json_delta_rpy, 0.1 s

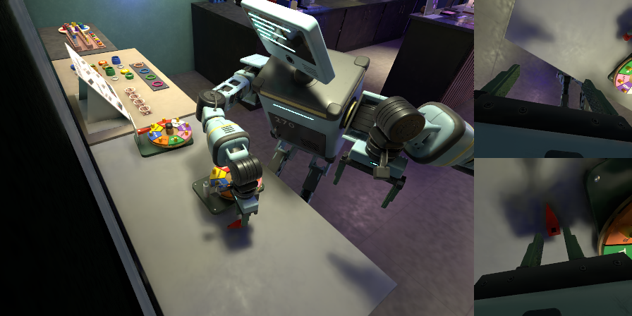R 566 58 43, 0 0 -100, -52 -85 0, 36. L 457 329 265, 0 0 -100, 0 -100 0, 110. Base. Camera 1009 329 740, -62 -43 -65, -60 80 5

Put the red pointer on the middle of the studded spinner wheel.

{"right": {"position": {"x": -0.1, "y": 0.3, "z": -3.3}}}
